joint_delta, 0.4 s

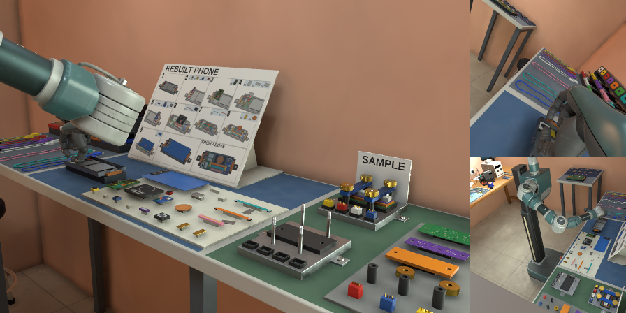R joints 60 13 -79 76 97 -45 -45, 501 198 29, -5 26 -96, 0 97 26, 6, tips 18 32 106, 19 61 108, 6 44 66, -10 41 59, -22 40 54. Torso joints 685. Base. Camera -48 -876 332, 72 65 -25, 68 -74 1

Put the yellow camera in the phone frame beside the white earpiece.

R512512512509508483503501t500500500i499500500m500500506r500499505l500500503 B500500500
